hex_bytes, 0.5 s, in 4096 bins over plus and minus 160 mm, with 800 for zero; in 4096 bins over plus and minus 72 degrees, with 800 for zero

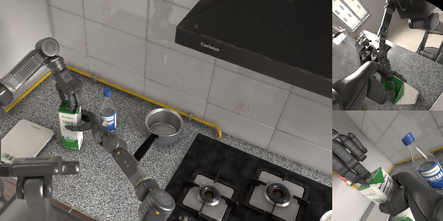R -272 1181 1078, -98 17 12, 12 -1 99, 63, tips 15 15 125, 21 95 127, 5 90 125, -12 91 122, -28 104 103. L -275 1090 1079, 0 100 0, -77 0 64, 34, tips 15 -22 124, 25 -70 125, 7 -71 125, -10 -41 62, -21 -40 55. Camera 1330, 6 71 70, 100 -8 0

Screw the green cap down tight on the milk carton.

8027FD80A80080080080C8008008008008008008008008008008008008008008007F17FE808800801235A848008008007F47F880D8008008008017FD81080180D82E
